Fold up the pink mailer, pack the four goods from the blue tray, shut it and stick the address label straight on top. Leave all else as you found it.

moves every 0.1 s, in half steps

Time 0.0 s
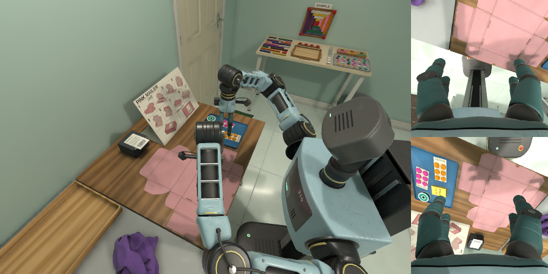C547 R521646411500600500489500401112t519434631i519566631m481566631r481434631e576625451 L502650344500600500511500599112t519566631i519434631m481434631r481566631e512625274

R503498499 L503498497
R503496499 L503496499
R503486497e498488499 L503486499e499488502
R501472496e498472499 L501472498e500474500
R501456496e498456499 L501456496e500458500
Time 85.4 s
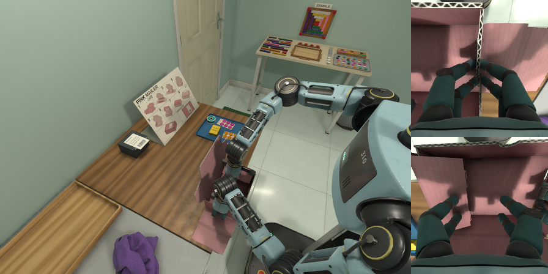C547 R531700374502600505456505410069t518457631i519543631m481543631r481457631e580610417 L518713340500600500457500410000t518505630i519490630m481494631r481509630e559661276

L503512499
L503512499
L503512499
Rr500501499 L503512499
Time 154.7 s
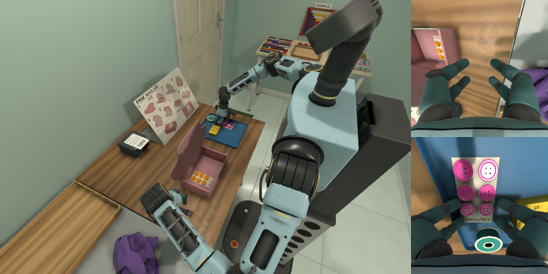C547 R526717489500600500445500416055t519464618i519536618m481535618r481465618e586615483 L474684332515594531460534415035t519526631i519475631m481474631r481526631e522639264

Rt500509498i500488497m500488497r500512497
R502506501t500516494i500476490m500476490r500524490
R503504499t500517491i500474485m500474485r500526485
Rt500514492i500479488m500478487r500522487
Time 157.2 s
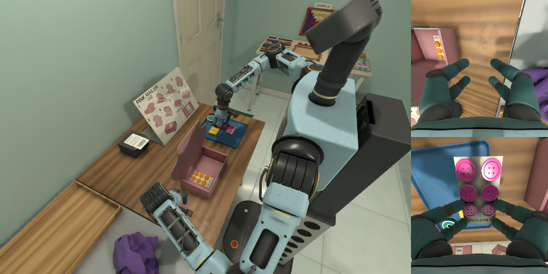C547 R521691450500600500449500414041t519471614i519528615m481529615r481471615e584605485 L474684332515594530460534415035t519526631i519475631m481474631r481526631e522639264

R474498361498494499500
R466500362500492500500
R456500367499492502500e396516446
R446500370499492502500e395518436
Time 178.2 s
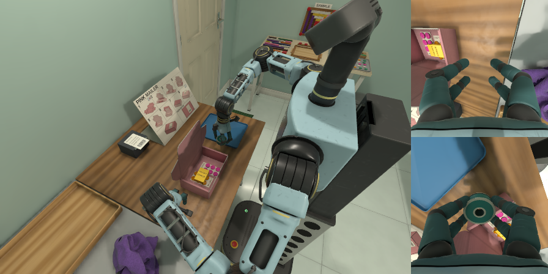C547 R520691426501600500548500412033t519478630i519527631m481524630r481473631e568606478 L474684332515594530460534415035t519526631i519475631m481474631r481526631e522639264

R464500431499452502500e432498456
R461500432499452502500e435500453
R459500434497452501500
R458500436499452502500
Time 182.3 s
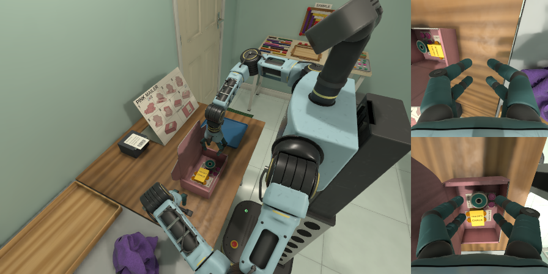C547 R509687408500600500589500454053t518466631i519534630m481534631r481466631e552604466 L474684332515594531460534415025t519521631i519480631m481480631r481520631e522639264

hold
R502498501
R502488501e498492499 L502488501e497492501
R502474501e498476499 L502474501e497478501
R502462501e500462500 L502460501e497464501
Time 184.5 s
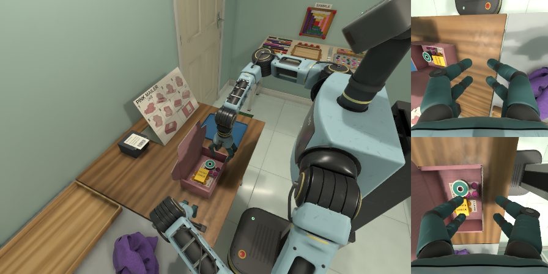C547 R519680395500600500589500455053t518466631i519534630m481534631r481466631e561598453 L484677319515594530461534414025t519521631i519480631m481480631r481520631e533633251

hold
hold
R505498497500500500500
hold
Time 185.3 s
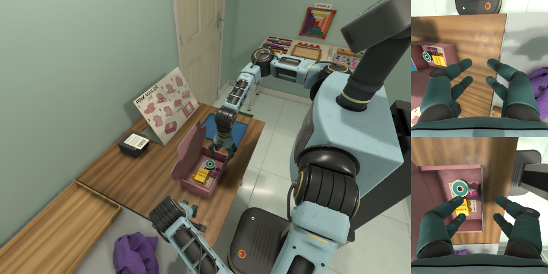C547 R519680394500600500589500455053t518466631i519534630m481534631r481466631e561598452 L484677318515594531461534415025t519521631i519480631m481480631r481520631e533633250

hold
R501494528495500503500t500509500i500491500m500491500r500509500 L497496516502520507500
R501490555492500504500t500512500i500488500m500488500r500512500 L492494529504542512500
R499486578489498507500t500512500i500488500m500488500r500512500 L489490540504558518500
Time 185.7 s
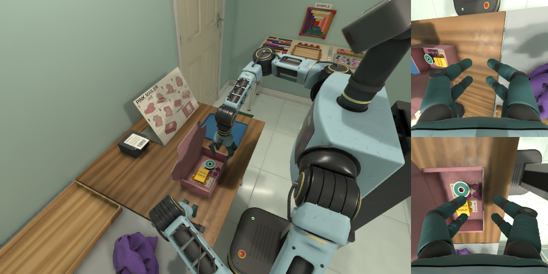C547 R519679397499600498589500455039t518473631i519528631m481528631r481472631e564597455 L483677319515594530452534419025t519521631i519480631m481480631r481520631e532633251

R501484585487498506500t500502500i500497500m500496500r500504500 L487488544506562519500
R501484587487498506500t500506498i500490498m500490498r500510498 L486488544506564521500
R501484585487500506500t500502500i500498500m500498500r500503500 L486490544506564519500
R500484584489500507500t500507499i500491498m500491498r500509498 L486490544506564521500
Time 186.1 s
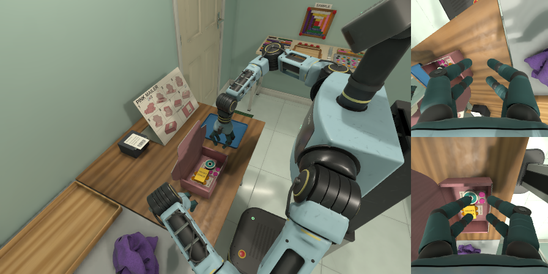C547 R519677411496599491590500456023t518480630i519520630m481519630r481481630e575596464 L481675327515595528423529443025t519521631i519480631m481479631r481520631e525633256

R500484584489500507500t500501500i500499500m500498500r500502500 L486490544506564519500
R500484584489498507500t500498501i500502501m500502501r500497501 L486490544508564521500
R500484584487498506500e554494522 L486490542508564520500
R500484584487498506500 L486490542508564521500
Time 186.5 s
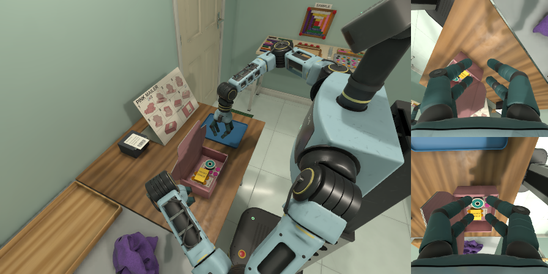C547 R518674425492598484590500456024t518480631i519520630m481519631r481481631e586596469 L478674334515595526405521476025t519521631i519480631m481479631r481520631e520634262

R496484583489498507500 L486490542506564521500
R484486579490500505500 L486490544506564521500
R470488572492500504500 L484490543506564519500
R451492560 L478490547506564519500
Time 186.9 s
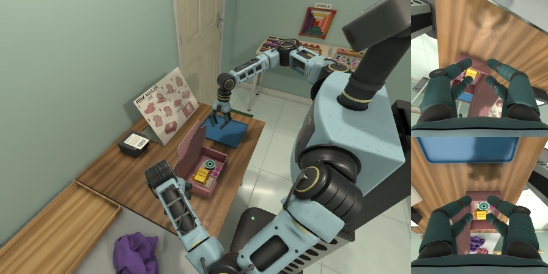C547 R516672438489597477590500457025t518479631i519521631m481520631r481479631e592595471 L475673341513596524401510512025t519521631i519480631m481479631r481520631e515633269

R437496542 L466490552506562519500
R438498522 L442492561506548515500
R448498506 L424494565505530510500
R465498492 L439496562502514507500
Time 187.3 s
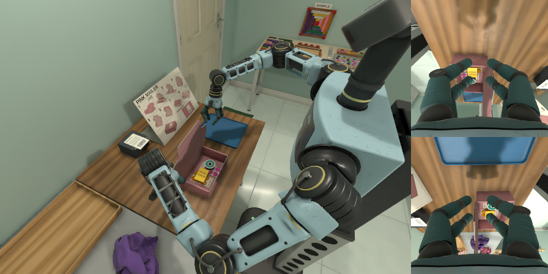C547 R506672443490597476590499457025t518479631i519521631m481520631r481479631e584597468 L467672350513596523409502541025t519521631i519480631m481479631r481520631e508632280

R480498485e474496489 L468496553
R492498485 L493496534
hold
R502498494
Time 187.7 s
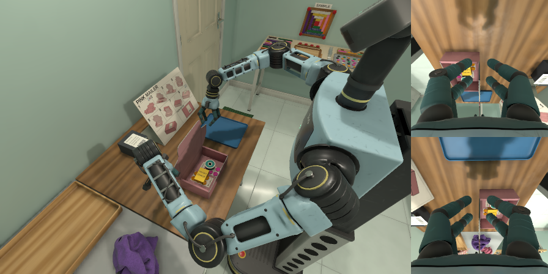C547 R503672442489597477590500457025t518479631i519521631m481520631r481479631e582596467 L463671357511597523410500543025t519521631i519480631m481479631r481520631e505631287

hold
hold
hold
hold
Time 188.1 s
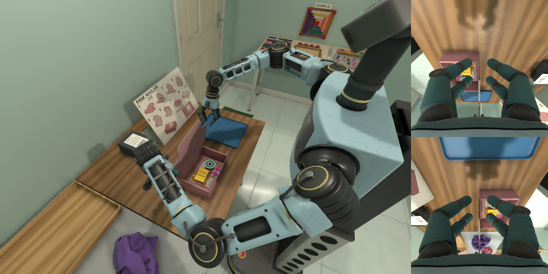C547 R503672441489597477590500457025t518479631i519521631m481520631r481479631e582596467 L463671358511597523410500543025t519521631i519480631m481479631r481520631e506631287

hold
R503498497 L501500496
hold
hold
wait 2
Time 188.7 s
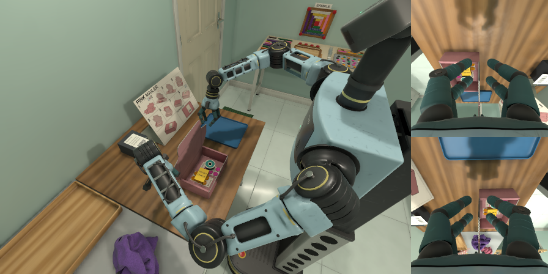C547 R503672441489597477590500457025t518479631i519521631m481520631r481479631e582596467 L462672357511597523410500543025t519521631i519480631m481479631r481520631e506631287

R495498484 L510498514
R487498470 L516498528
R478498457 L522498541501500498500
R477500455 L523500545
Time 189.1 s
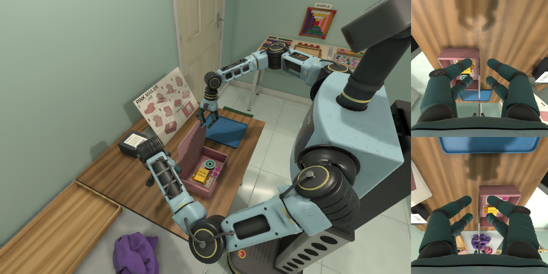C547 R500672437489597477590500457025t518479631i519521631m481520631r481479631e579596466 L465672362511597523410500543025t519521631i519480631m481479631r481520631e505631289

R478500453498500499500 L523500545
R479498455 L523498544
R485498468 L517498531
L511498516
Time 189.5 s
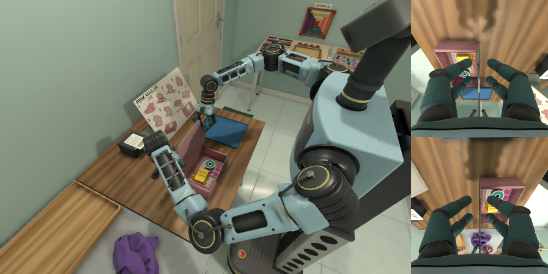C547 R497672430490597476590499457025t518479631i519521631m481520631r481479631e574597463 L468672368512597523410501543025t519521631i519480631m481479631r481520631e505632294

hold
hold
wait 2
Rt500506500i500496500m500495500r500505500 Lt500494500i500505500m500505500r500495500
hold
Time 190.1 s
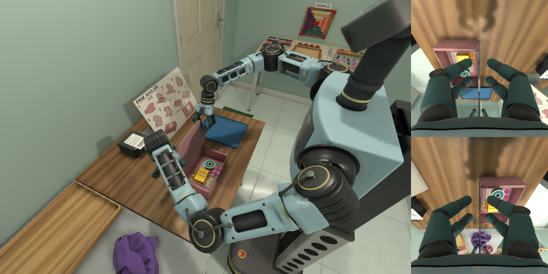C547 R497672430489597476590499457023t518480631i519520631m481520631r481480631e574597463 L468672369512597523410501543023t519519631i519480631m481480631r481520631e505632294

Rt500506500i500496500m500495500r500505500 Lt500494500i500505500m500505500r500495500
Rt500506500i500496500m500495500r500505500 Lt500494500i500505500m500505500r500495500
Rt500506500i500496500m500495500r500505500 Lt500494500i500505500m500505500r500495500
Rt500506500i500496500m500495500r500505500 Lt500494500i500505500m500505500r500495500
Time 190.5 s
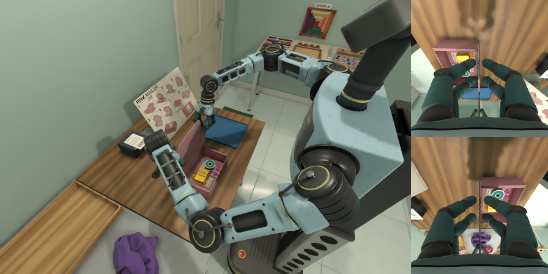C547 R497672430489597476590499457010t518489632i519515631m481513631r481486631e574597463 L468672369512597523410501543008t519511631i519487631m481487631r481513631e505632294

Rt500506499i500496500m500495500r500505500 Lt500494500i500505500m500505500r500495500
Rt500505499i500496500m500495500r500505500 Lt500495500i500505500m500505500r500495500
Rt500504500i500496500m500495500r500505500 Lt500498500i500505500m500505500r500495500
Rt501500500i500496500m500500499r500505500 Lt500498499i500502499m500502499r500499499
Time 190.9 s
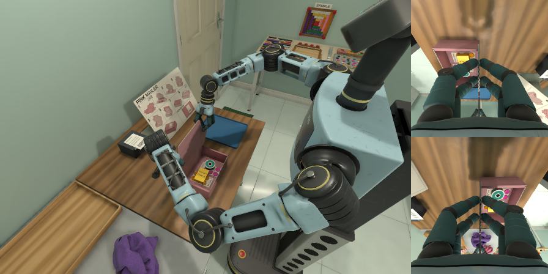C547 R497672430489597476590499457001t518494631i519511631m481509632r481492631e574597463 L468672369512597523410501543000t519507632i519491632m481491632r481508631e505632294

Rt500501499i500499500m500498499r500502499 Lt500487493i500517491m500516491r500484491
Rt500512494i500484492m500482491r500517491 Lt500477486i500531479m500530480r500470480
Rt500522487i500470481m500468480r500530480 Lt500472480i500539469m500538470r500463471
Rt500527482i500463471m500461469r500537470 Lt500473481i500538470m500537471
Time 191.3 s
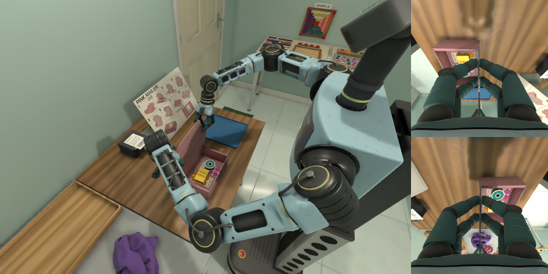C547 R497672430489597476590499457000t518496630i519509630m481507631r481494630e574597463 L468672369512597523410501543000t519505630i519492631m481493630r481505630e505632294

Lt500474482r500465472
Rt500525483i500464472m500462470
R503498499
hold
R503498497500504500500 L503498499500494500500
R506498496500514500500 L505498497500484500500
R508498494500524500500e505490504 L508498496500474500500
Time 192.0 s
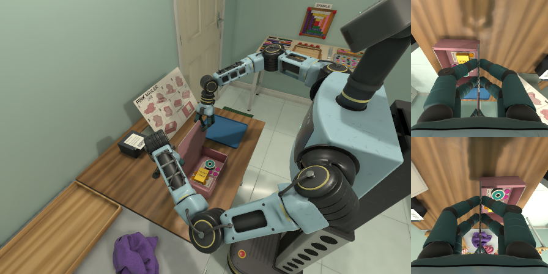C547 R497672430489596476589499455000t518496630i519508630m481507631r481495630e574597463 L468672369511597524408501540000t519505630i519492631m481493630r481505630e506632294

R511498493500534500500 L512498496500466500500
R513498492500544500500 L515498494500456500500e516520490
R515498488501556498500 L518500496498444499500
R515498486501566498500 L520498496498434499500
